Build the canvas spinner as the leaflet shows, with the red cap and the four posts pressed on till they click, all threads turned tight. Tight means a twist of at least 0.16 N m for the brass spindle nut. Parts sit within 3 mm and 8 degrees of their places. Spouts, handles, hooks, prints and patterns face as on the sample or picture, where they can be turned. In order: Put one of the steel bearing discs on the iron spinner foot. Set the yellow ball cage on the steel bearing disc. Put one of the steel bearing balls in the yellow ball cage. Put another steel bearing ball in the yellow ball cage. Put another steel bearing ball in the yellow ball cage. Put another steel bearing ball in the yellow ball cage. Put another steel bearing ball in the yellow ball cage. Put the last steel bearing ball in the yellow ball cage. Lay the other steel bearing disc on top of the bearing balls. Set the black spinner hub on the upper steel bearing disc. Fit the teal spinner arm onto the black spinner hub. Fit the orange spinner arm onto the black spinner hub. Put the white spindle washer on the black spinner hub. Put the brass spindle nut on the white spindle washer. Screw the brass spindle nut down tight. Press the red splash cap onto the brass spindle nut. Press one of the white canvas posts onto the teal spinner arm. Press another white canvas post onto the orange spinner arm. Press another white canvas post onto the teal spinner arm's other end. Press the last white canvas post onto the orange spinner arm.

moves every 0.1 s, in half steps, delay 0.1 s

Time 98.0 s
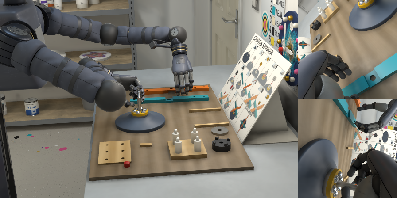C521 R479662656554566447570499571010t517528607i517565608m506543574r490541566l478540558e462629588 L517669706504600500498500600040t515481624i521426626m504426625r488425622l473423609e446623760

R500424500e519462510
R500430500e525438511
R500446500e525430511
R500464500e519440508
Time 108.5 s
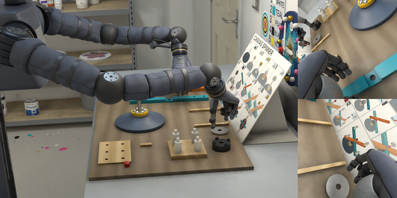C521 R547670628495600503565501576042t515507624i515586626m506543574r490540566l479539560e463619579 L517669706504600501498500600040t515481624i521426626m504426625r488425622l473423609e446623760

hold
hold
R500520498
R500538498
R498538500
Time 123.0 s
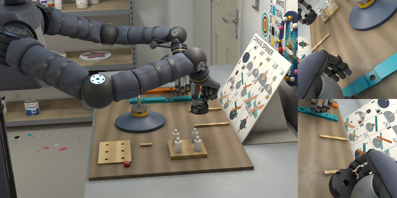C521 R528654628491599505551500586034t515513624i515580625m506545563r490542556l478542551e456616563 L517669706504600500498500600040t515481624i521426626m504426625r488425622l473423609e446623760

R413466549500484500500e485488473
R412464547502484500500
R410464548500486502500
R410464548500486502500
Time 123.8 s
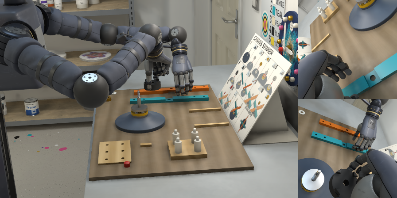C521 R490640649490599503531500595034t515513624i515580625m506545563r490542556l478542551e453613557 L517669706504600500498500600040t515481624i521426626m504426625r488425622l473423609e446623760

R447510528500492502500
R475522513
R492520505
hold
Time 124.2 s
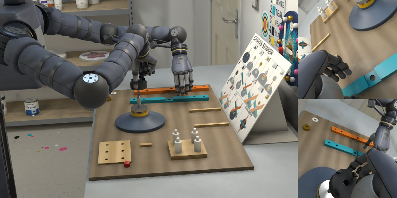C521 R480642654489599502526500596034t515513624i515580625m506545563r490542556l478542551e453614557 L517669706504600500498500600040t515481624i521426626m504426625r488425622l473423609e446623760

hold
hold
R500504500500500504500
R500510500501498506500
R500524500
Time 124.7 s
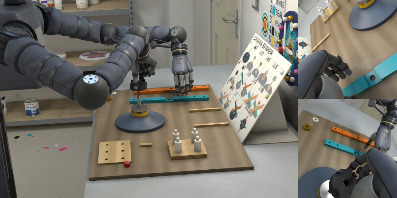C521 R480643654488599503526500596034t515513624i515580625m506545563r490542556l478542551e453614557 L517669706504600500498500600040t515481624i521426626m504426625r488425622l473423609e446623760

R500536500
R498536500
R498532500
R500536500
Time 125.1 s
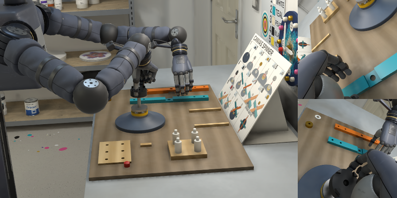C521 R480650654486599503525501597034t515513624i515580625m506545563r490542556l478542551e451618557 L517669706504600500498500600040t515481624i521426626m504426625r488425622l473423609e446623760

R500542500
R500540500
R500530500t502517498i502483498r500501500
R500516498t500506500i500494500r500501500
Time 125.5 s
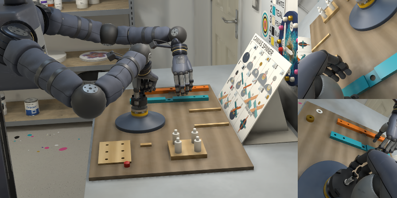C521 R480658654486599503526501597034t515513624i515580625m506545563r490542556l478542551e450621557 L517669706504600500498500600040t515481624i521426626m504426625r488425622l473423609e446623760

Rt500499500i500501500r500499500
R500500500t500498500i500502500r500499500
Rt500497500i500503500
Rt500496500i500503500
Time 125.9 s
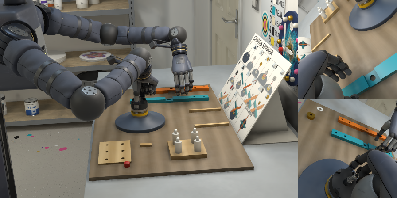C521 R480660654487599503525501597037t515512624i515582626m506545563r490542556l478542551e449622557 L517669706504600500498500600040t515481624i521426626m504426625r488425622l473423609e446623760

Rt500493500i500507500m500499505r500500503l501498502
Ri500505500m500499506r500499504l501498505
Rm500500506r500499507l500499504
Rm500500506l500499503
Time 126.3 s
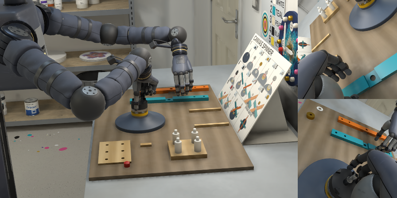C521 R480660654487599503526501597046t515505624i515589626m506544567r490541559l479540553e449622557 L517669706504600500498500600040t515481624i521426626m504426625r488425622l473423609e446623760

Rm500499505r500499504l500500503
Rr500500502l500500503
Rm500500502r500500502l500500503
hold
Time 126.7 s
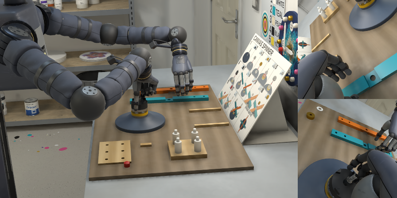C521 R480660654487599503526501597047t515504624i515589626m506543573r490540565l478539557e449622557 L517669706504600500498500600040t515481624i521426626m504426625r488425622l473423609e446623760

hold
R500476500 L498520500
R500450498500502500500 L498538500
R499426488500514498500 L500540500
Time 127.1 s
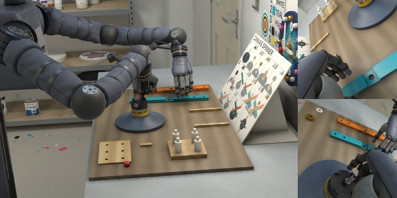C521 R480657654487599503526500597047t515504624i515589626m506544574r490540566l478539559e450622557 L517671706504600501498500600040t515481624i521426626m504426625r488425622l473423609e446624760

R495418472498526498500 L500528500t500496500i500505500m500504500r500504500l500504500
R492448439498532498500 L498514500t500495500m500505500r500505500
R490488408498532496500e436470426 Li500505500m500505500r500505500l500504500
R491514394496532496500 Lt500496500i500506500m500505500r500505500l500505500
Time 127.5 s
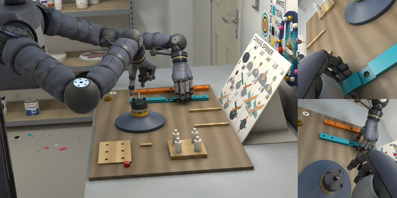C521 R479644645489599504544501590047t515504624i515589626m506544574r490540566l478539559e447615551 L517676706504600500498500600033t515477624i521428626m504430625r488429622l472427609e446626759

R491520394496532496500 Lt500496500i500507499m500505500r500505500l500505500
R491522396498532496500 Lt500499500i500507499m500505500r500505500l500505500
R489522397498532496500 Lt500501500i500507499m500505500r500505500l500505500
R489522395496532498500 Li500505500m500499500r500501500l500505500
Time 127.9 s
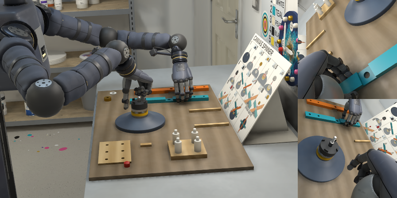C521 R477648621494600504565501576047t515504624i515589626m506544574r490540566l478539559e427609534 L517676706504600500498500600026t515475624i521434625m504434626r488434622l472433609e446626759

R491522394496532498500 Lt501489498i500504499m500502499r500502499l500504500
R491522396496532496500 Lt503467489i500513496m500507497r500504499
R491522396498532496500 Lt506452476i499523490m500513494r500506498
R489522397498532496500 Lt507450471i499527487m501516493r501508497
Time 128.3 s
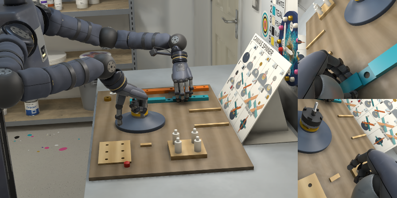C521 R475653598497600503581501558047t515504624i515589626m506544574r490540566l478539559e405598525 L517676706504600500498500600022t516472624i521435625m504435625r487435622l472437609e446626759

R489526399496532496500 Lt507451471i499529487m501518493r501509497l500502500
R493540412496530496500
R495554430498528498500
R498554460498516498500 Lt505451471
